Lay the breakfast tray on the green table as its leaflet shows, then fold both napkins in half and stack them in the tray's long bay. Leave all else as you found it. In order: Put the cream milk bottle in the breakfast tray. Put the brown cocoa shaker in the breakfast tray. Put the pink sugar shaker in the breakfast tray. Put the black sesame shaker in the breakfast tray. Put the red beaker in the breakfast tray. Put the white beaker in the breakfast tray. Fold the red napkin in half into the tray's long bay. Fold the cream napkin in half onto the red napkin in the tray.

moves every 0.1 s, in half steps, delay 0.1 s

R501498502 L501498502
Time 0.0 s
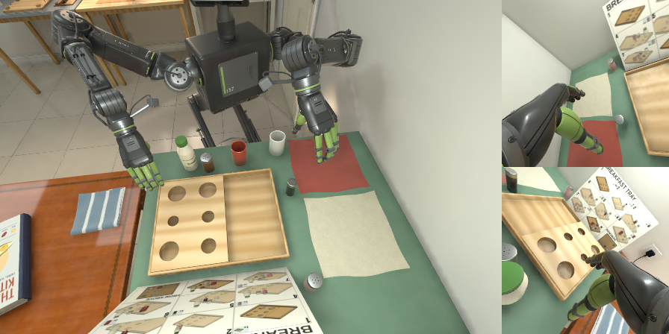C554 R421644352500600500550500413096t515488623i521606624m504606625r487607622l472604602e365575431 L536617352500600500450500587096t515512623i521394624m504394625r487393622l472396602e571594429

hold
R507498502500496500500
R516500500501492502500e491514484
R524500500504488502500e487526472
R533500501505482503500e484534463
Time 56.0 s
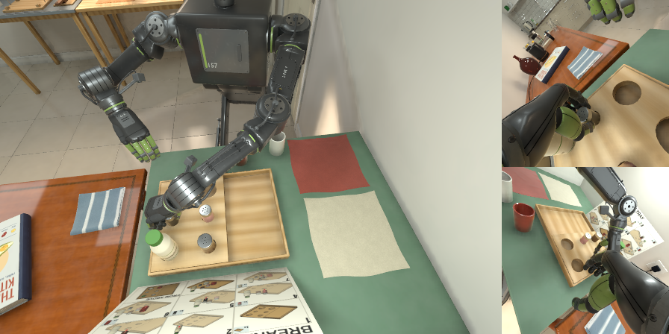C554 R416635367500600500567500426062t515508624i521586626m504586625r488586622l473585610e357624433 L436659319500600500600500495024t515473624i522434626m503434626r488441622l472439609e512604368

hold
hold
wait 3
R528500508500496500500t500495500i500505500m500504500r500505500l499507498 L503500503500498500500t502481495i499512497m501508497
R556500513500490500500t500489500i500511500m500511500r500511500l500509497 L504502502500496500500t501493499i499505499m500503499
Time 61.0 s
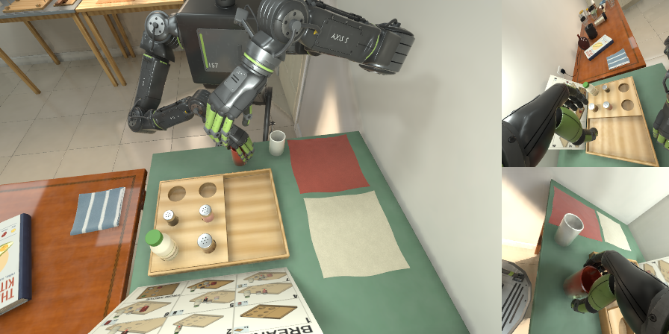C554 R485660385500600500592500461067t515505625i521589626m504586626r488588622l472588610e396644409 L488588340500600501584500554052t515487624i521420626m504420625r488419622l473418609e573568378

Rt500504500i500496500m500495500r500496500l500496500
Rt500504500m500499500r500495500l500495500
Rt500504500i500496500r500495500
Rt500504500i500496500r500495500l500496500
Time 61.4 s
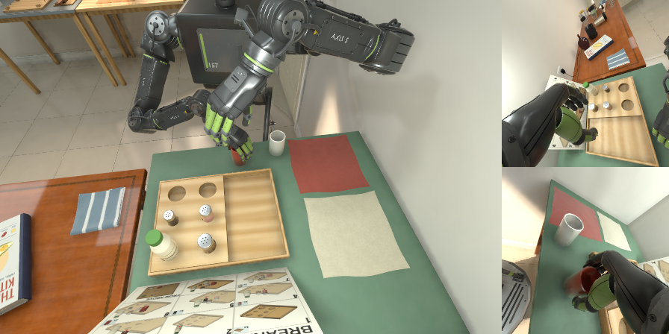C554 R485660384500600500592500461058t515510625i521585626m504582626r488583622l472582609e396644409 L488588340500600501584500554052t515487624i521420626m504420625r488419622l473418609e573568378

Rt500504500i500496500r500495500l500495500
Rt500504500i500496500r500495500l500495500
Rt500499500i500501500r500494500l500495500
Rt500508499i500496499m500497499r500501500l500503500
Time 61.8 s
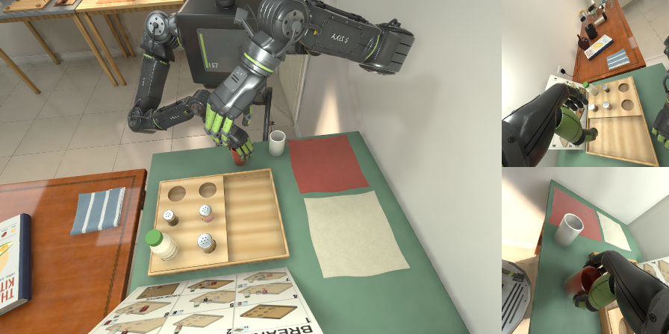C554 R485660385500600500592500461053t515514625i521582626m504583626r488577622l472576609e396644409 L488588340500600501584500554052t515487624i521420626m504420625r488419622l473418609e573568378

Rt501518497i500491499m500494499
Rt502526494i500486498m500492498
hold
Rt501525494i499484498m500490498r500498499l500498500
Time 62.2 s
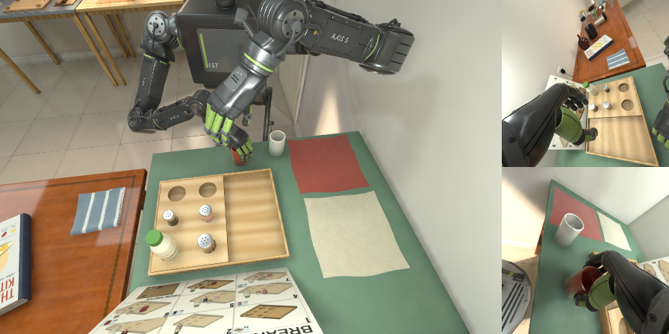C554 R485660385500600500592500461050t516516624i521581625m504582625r488577622l472579609e396644409 L488588340500600501584500554052t515487624i521420626m504420625r488419622l473418609e573568378

Rt501524495
Rm501489498
Ri500484498r500499500
R496484498500498500500
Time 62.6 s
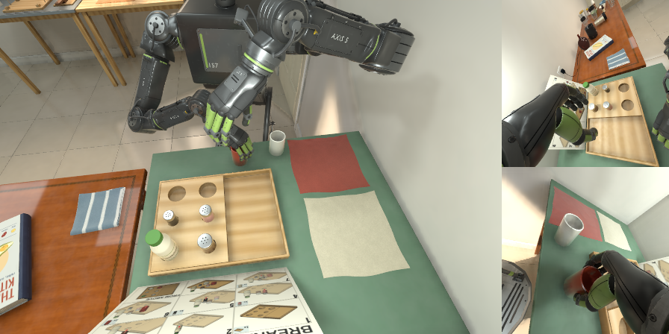C554 R485660385500600500592500461050t516517624i521581625m504582625r488576621l472577609e396644409 L488588340500600501584500554052t515487624i521420626m504420625r488419622l473418609e573568378

R492458491500496500500
R481438474500494500500
R467432452500492500500
R454440434500492500500e481460474
